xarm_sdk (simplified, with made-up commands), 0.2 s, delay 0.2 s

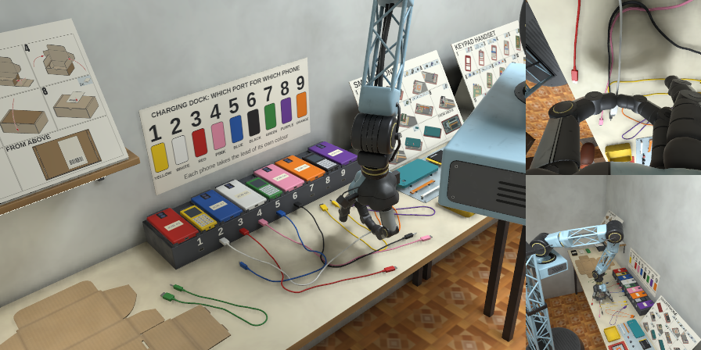R 429 -192 60, 2 -12 -99, 86 -51 8, 0, tips 0 -6 158, 30 94 176, 0 14 159, -30 104 173. Base. Camera 17 808 822, 52 -71 -48, -83 -55 -8
arm.set_servo_cartesian([429.1, -191.9, 60.5, 175.6, 5.2, 59.1])
arm.set_gripper_position(0)
arm.move_thumb(0.0, -5.5, 157.8)
arm.move_index(30.3, 94.2, 176.3)
arm.move_middle(0.0, 13.8, 159.2)
arm.move_ring(-30.3, 103.6, 172.7)
base.move(0.0, 0.0, 0.0)

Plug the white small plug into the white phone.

arm.set_servo_cartesian([486.7, -200.9, 106.2, 172.3, 4.1, 87.1])
arm.move_thumb(0.0, 7.0, 149.4)
arm.move_index(30.3, 94.1, 176.3)
arm.move_middle(0.0, -6.2, 147.2)
arm.move_ring(-30.3, 99.9, 174.3)
base.move(-0.1, 0.0, 0.0)
